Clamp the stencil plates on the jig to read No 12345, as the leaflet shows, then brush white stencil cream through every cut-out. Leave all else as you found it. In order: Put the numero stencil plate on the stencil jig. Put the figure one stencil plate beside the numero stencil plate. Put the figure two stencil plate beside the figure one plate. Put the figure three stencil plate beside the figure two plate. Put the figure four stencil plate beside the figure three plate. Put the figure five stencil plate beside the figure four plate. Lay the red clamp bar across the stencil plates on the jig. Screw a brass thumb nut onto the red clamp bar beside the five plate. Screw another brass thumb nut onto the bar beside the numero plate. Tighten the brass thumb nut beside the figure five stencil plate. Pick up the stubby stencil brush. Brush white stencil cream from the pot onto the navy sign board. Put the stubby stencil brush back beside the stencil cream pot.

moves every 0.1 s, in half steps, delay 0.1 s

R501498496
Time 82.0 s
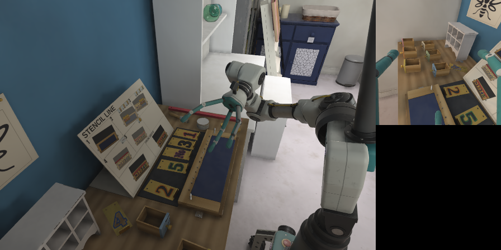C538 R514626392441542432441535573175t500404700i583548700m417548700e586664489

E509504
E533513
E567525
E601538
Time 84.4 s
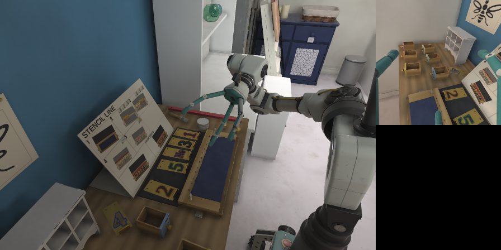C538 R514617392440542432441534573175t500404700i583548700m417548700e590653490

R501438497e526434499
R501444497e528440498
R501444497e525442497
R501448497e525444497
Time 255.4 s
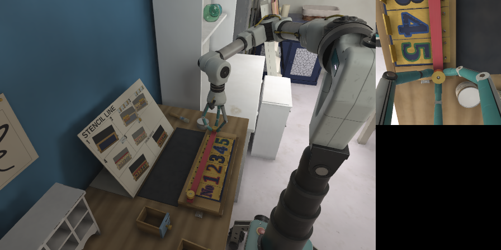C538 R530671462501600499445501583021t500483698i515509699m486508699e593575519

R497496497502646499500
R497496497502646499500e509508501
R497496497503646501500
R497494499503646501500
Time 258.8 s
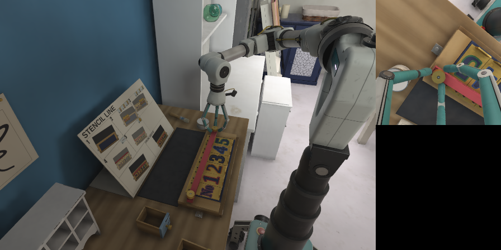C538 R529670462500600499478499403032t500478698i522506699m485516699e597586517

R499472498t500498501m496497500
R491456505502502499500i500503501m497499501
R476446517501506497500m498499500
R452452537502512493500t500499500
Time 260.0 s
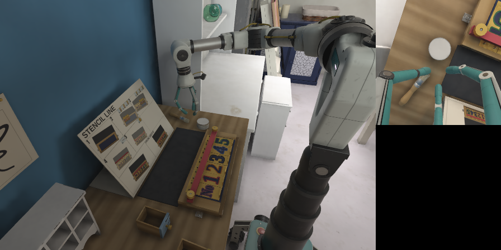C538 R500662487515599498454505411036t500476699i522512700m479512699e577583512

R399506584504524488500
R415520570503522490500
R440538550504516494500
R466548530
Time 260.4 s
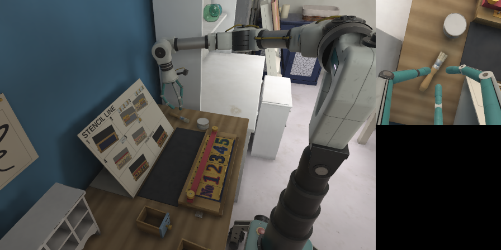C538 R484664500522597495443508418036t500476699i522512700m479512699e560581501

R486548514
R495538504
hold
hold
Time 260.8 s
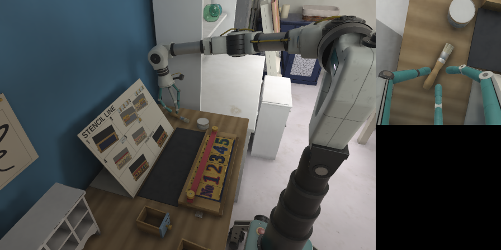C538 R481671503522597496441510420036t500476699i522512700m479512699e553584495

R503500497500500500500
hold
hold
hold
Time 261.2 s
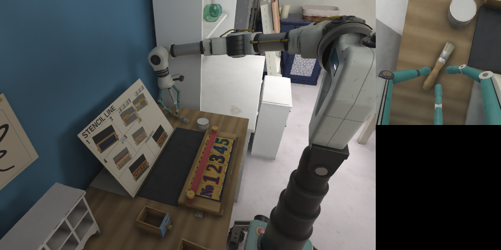C538 R481672503522597496441510420036t500476699i522512700m479512699e553584495

R504508500
R507520502503500501500
R507534502
R504540500
R502536499
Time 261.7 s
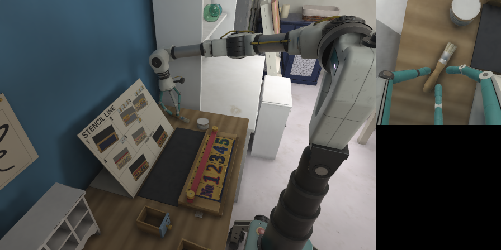C538 R482676503522598496441510420036t500476699i522512700m479512699e553585495

R501530497
R503520497
R503512497
hold
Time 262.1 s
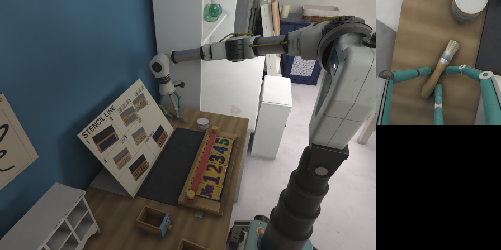C538 R482681504522598496441510420036t500476699i522512700m479512699e553588493

Rm499500501
hold
Rt500504500i495498500m503499501
Rm503499501
Rt500504501i495497500m503499501
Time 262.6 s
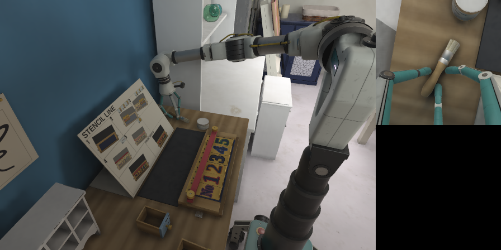C538 R482681504521598497441510420031t500478699i519511700m481511699e553588493

Rt500499500i499499499m503498500
Rt500499500m504498501
Rm504498500
Rt500506499i496497499m501499499
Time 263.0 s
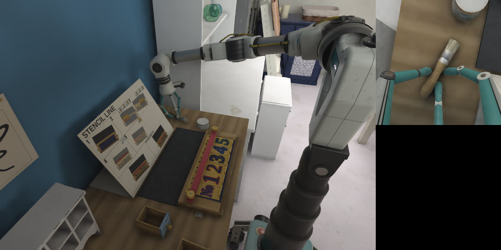C538 R482681504521598497441510420027t500477700i517510699m485509699e553588493

Rt500511497i490494497m505496497
Rt500514496i486492496m510493496
Ri489491496m510492496
R501488497i494491497m508492497
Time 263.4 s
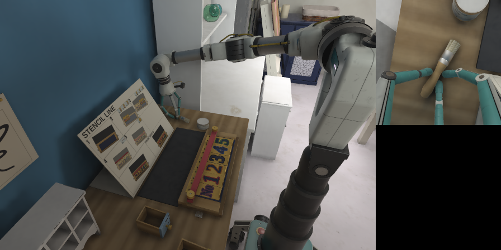C538 R482682504522598497441510420018t500480699i509509698m490509698e553588493

R501474497t500508498i504493500m498494500
R501454497500500500500m497494500
R501438497i503493500
R501436497t500510497m497494500
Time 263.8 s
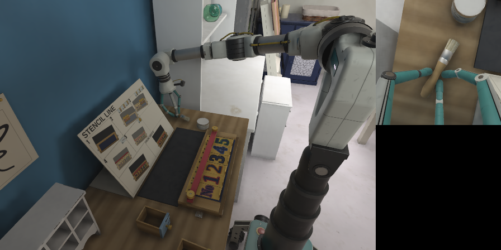C538 R482678504522598497441510420018t500479699i510508698m490508698e553587494

R503444497
R501460497
R502476495
hold
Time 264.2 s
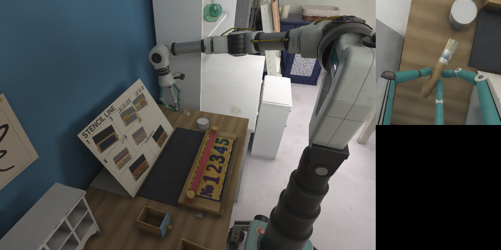C538 R482670504522598497441510420019t500479699i510508698m490508698e554583496

hold
R501496497
hold
R500494496500498500500
R501482487500490500500
R501466474500480500500
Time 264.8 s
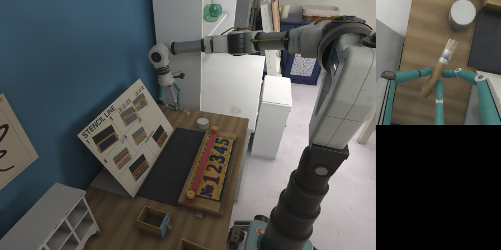C538 R482669504522598496441510420019t500479699i510508698m490508698e554583497

R503446456501468502500
R504432441501456502500
R505430421501440508500
R506436406501428515500
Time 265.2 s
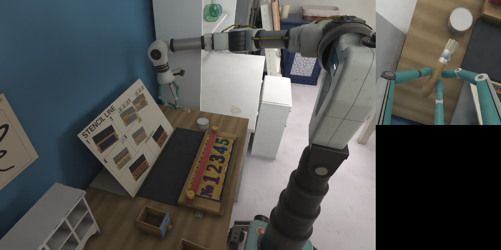C538 R482662498521598500454510412019t500479699i510508698m490508698e556580499

R507454393500420523500
R511470385498416529500t500511497i502492499m498492499
R512482383497414533500t500512497i501491499m499491499
R512486383495414534500t500513496i501489498m500490498
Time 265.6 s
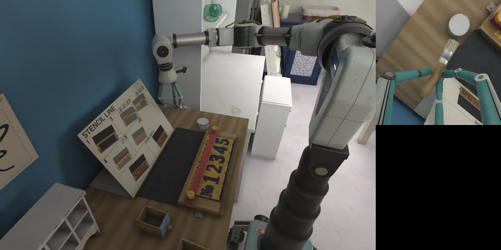C538 R482654483509599507493508401018t500479699i510508698m490508698e561577503

R511488390492422535500
R509490397485430535500
R510494405478440534500i501491499
R509496409472446534500
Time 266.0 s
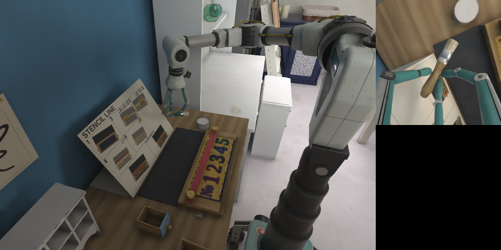C538 R482653465487599503536508407018t500478700i510507697m490507697e568579508

R509498414468450535500
R506500412464452535500
R506500412464452535500
R504500413464452535500
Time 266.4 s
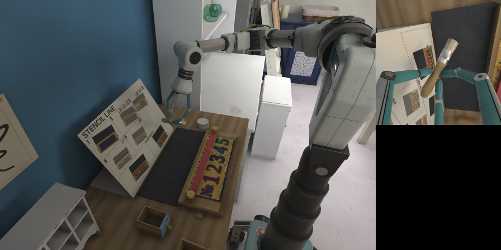C538 R482653450471594481561503421018t500478700i510507698m490507697e578585511

R502502414464452535500
R502504414462454535500e545560496
R501508416459458534500
R503512420455464534500
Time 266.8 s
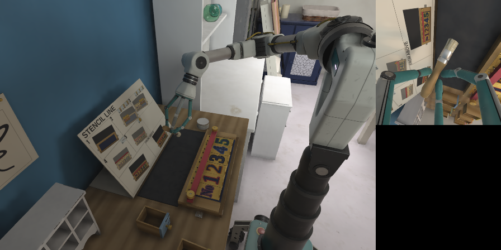C538 R482652434463581454580502440018t500478700i510507698m490507697e585593512

R500518425452472531500
R501524427448478528500
R499528428445482524500
R500532430444484523500
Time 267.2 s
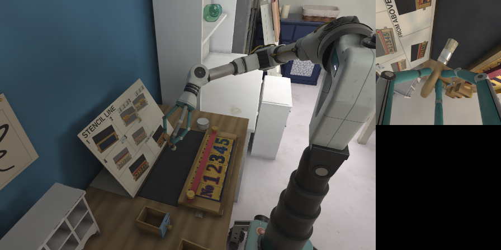C538 R482653420462559429589502455018t500478700i510507698m490507697e591607507

R501536438450488521500
R501540451459490517500t500513496i502493499m497494500
R500542466474494512500t500511497i502495500m496495501
R499538481i503495500
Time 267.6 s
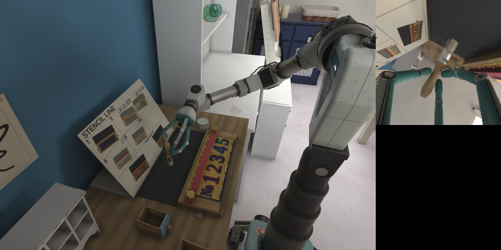C538 R482657409464532413592500462018t500478699i510507698m490507697e594625495

R500526489495500504500m497495500
Rm498494499
hold
hold
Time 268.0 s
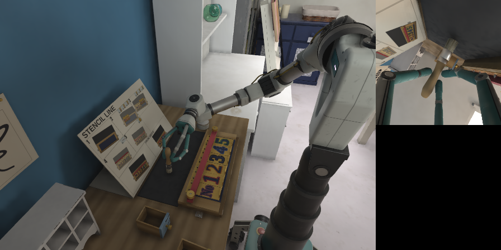C538 R482662407464526410593501463020t500478699i511507698m489508698e594630489

hold
R501504497497500497500
R501510497495500493500
R501510497
R501506497t500508498i501496500m499495500
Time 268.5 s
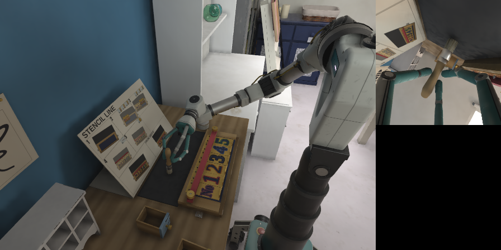C538 R482663407464525410593499463020t500478699i511507698m489508698e594631489

Rt500503499i500499500m500498500
Rt500499500i501500500m499500500
R499500498500500500500t500499500i502500500m499501500
Rt500498500i503501500m498501500
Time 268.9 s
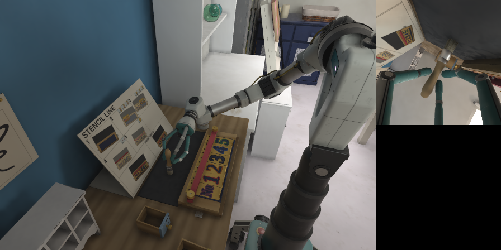C538 R482664407465525410593497463021t500477700i511508698m489508698e594631488

Rt500498500i503501500m497501500
Rt500495500i507503500m493503500
Rt500491500i512506501m488506501
Rt500494500i511506501m489506501
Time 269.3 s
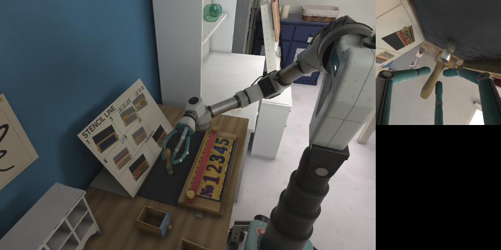C538 R481664407465525410593497463029t500473700i515510698m485510698e594631488

Rt500499500i507504501
Rt500501500i504502501m496502501
R503496497508500497500t500494500i508504501m492504501
R503494497517500494500t500488500i512506500m488506500
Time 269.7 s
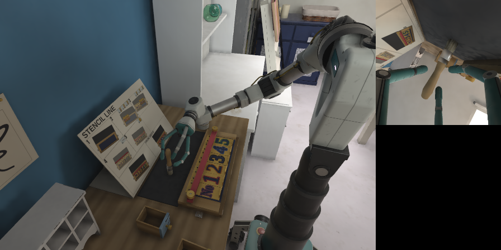C538 R481664407465525410593497463049t500468700i526516699m474516699e594631488

R503490497528500490500t500487500i512506500m488506500
R504488494537498484500
R502488495544498482500i503502500
R502490493550500479500
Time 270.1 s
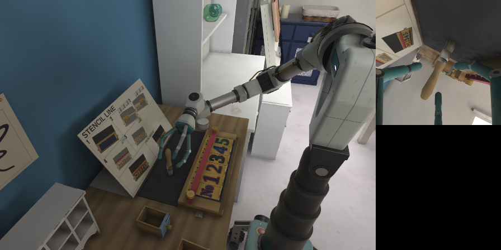C538 R482664407466537413593497463078t500454700i539522700m461523700e592625493

R501492491553500481500
R500494489553500481500
R498496490553500481500
R496500489554500478500
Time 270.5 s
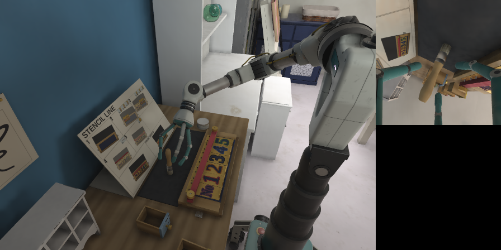C538 R482665406472562427593498462079t500454700i540523700m460523700e581611501

R496502489554500478500
R493506488554500478500
R491508488554500480500
R490510489554500480500t500503500i497499500m503499500
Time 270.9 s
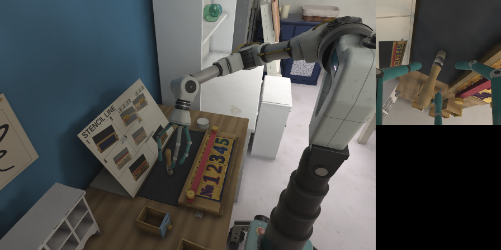C538 R482667406480583448592498462079t500454700i540523700m460523700e565599499

R490512489554500480500t500508500i493496500m508496500
R488514490552500479500t500512500i490494500m511494500
R488516490551500481500t500512500i490494500m510494500
R488516490547500483500t500504499i495497499m505497499
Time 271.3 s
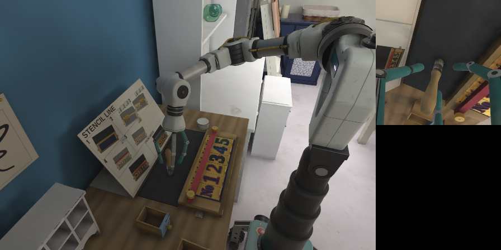C538 R481670406491596475592499461064t500462700i534519700m467519700e549590489

R490512491538500486500t500508498i489494497m510494497
R493508492528500490500t500501500i499499500m501499500
Rt500504500i496498500m504497500
R501502497t500498501i503502501m497502501
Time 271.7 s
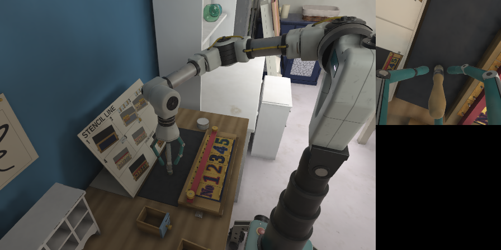C538 R480673407499600497592500461042t500471698i523514698m477513698e537585476

Ri502501501
hold
hold
hold
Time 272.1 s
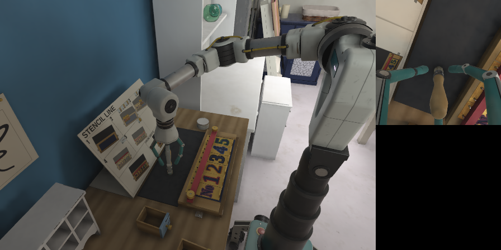C538 R480673407500600500592500461048t500470699i527515700m474515699e536585474

hold
Rt500503500i497498500m501499501
Rt500505500i495497500m503498501
Rt500505500i495497500m504498500
Rt500505500i495497500m505497500
Rt500505500i495497500m505497500
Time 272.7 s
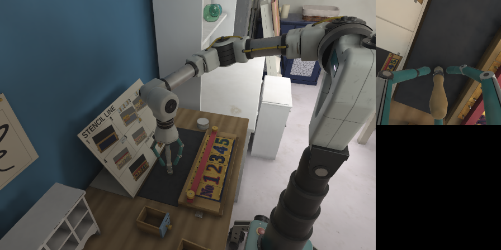C538 R480674407500600500592500461038t500475699i522512700m477513700e536585474

Rt500505500i495497500m505497500
Rt500505500i495497500m505497500
Rt500505500i495497500m505497500
Rt500505500i495497500m505497500
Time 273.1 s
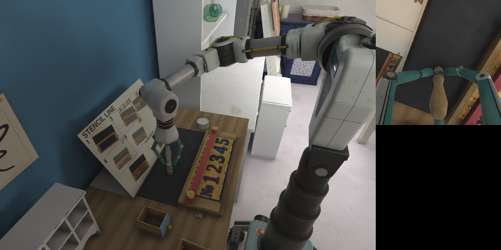C538 R480674407500600500592500461024t500482699i515509700m484509700e536585474

Rt500505500i495497500m505497500
Rt500501500i499500499m501500499
R501498497t500505498i492496497m508495497
Rt500511496i484491494m515491494
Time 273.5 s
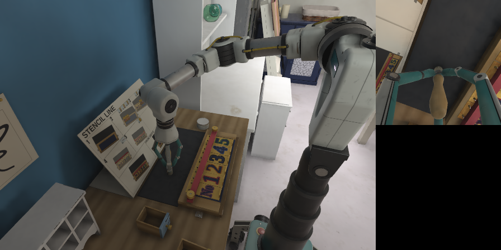C538 R480673407500600500592500461019t500485700i514508700m485508700e536585474

Rt500515494i479488491m521488491
Rt500514495
hold
Rm520489492
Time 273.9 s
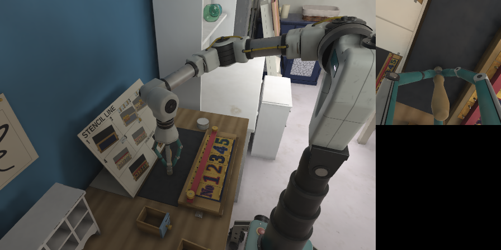C538 R480673407500600500592500461016t500487698i512507699m486507699e536585474

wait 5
R502498499
hold
Rm521490492
hold
hold
R501480497
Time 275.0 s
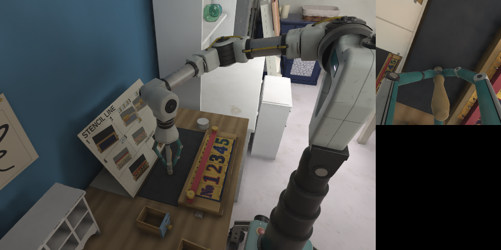C538 R480674407500600500592500461016t500487698i512507699m487508699e536585474

R501458497
R501424497
R503404503t500512496i480490492
R517410530
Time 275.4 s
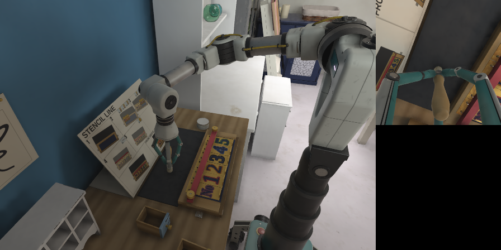C538 R480668407500600500592500461016t500487698i512507699m487508699e536582475

R532432563502500499500
R548460595
R557480615
R563492624i479490491
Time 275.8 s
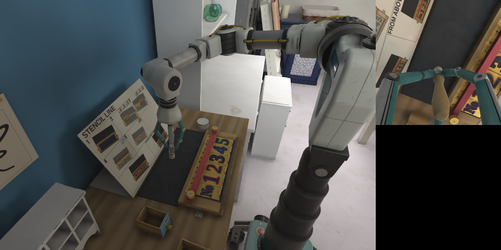C538 R483656415500600500592500461016t500487698i512507699m487508699e540576483

R564496628
R564496628
R564496628
R563498626
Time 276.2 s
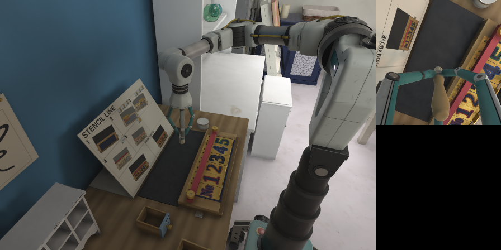C538 R493656436500600500592500461016t500487698i512507699m487508699e555574500

R561498627e609484571
R561498627e613484565
R562496628e615482558
R564496628e617486551
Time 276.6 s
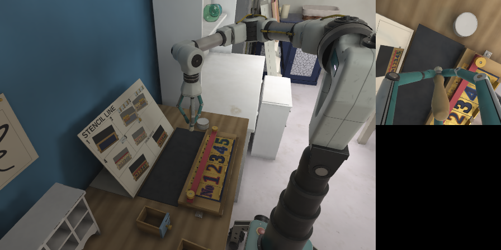C538 R503655457500600500592500461016t500487698i512507699m487508699e572572512

R563498624e614486543
R555504608
R543514589502500499500
R529524555
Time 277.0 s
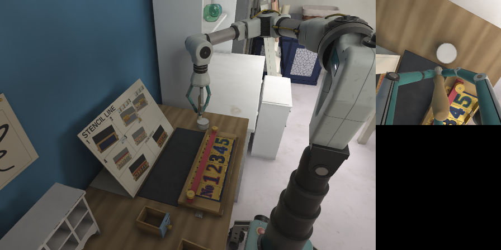C538 R513656477500600500592500461016t500487698i512507699m487508699e590570519

R515530529
R505522509
hold
R501502497
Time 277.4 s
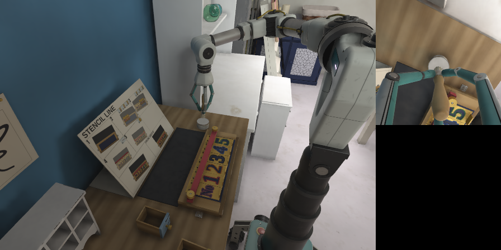C538 R517660485500600500592500461016t500487698i512507699m487508699e596571520

hold
Ri479491491m521491491
hold
R501504497
R504516499498500501500
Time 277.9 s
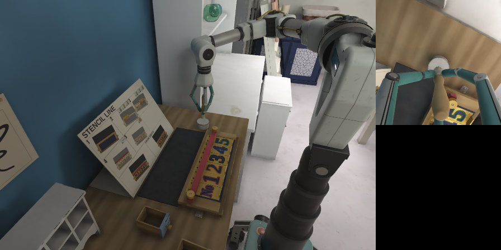C538 R517661485500600501592500461016t500487698i512507699m487508699e596571520

R504526500
R504528500
R502522499
R501514497
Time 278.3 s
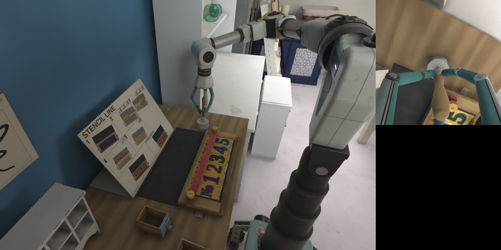C538 R517664485500600500592500461016t500487698i512507699m487508699e596573520

R501510497
R501506497
hold
hold
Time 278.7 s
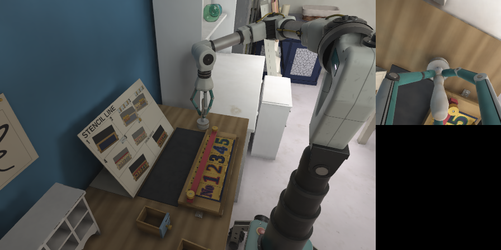C538 R517666485500600500592500461016t500487698i512507699m487508699e596573520

hold
hold
R501482497
R502462495
R510442481
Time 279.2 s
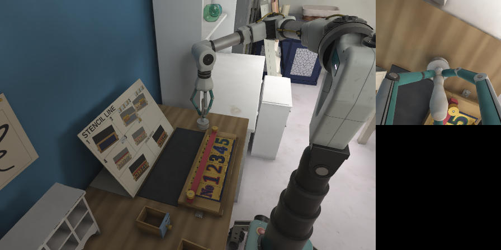C538 R517666485500600500592500461016t500487698i512507699m487508699e596573520

R519434459
R534450424
R546470394
R557488372e482500496
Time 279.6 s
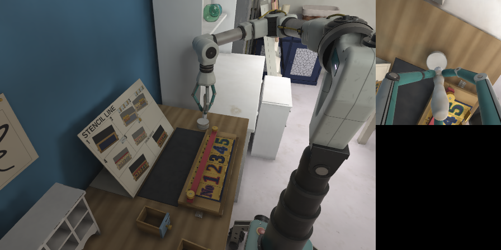C538 R519657480500600500592500461016t500487698i512507699m487508699e597571521

R562496367
R559502376
R549508395
R534524426
